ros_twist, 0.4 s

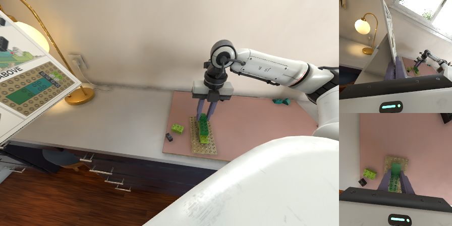R 361 -339 69, 0 0 -100, -58 -82 0, 31. L 317 329 385, 66 -72 -22, -56 -66 50, 3. Base. Camera 140 -41 440, 61 -36 -71, -50 -86 0

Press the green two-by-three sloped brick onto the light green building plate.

right_twist: {linear: {x: 0.001, y: 0.002, z: -0.014}, angular: {x: 0.00, y: 0.00, z: 0.00}}
right_gripper: {position: 0.021}
left_twist: {linear: {x: 0.000, y: 0.000, z: 0.000}, angular: {x: 0.00, y: 0.00, z: 0.00}}
left_gripper: {position: 0.000}
cmd_vel: {linear: {x: 0.000, y: 0.000}, angular: {z: 0.000}}
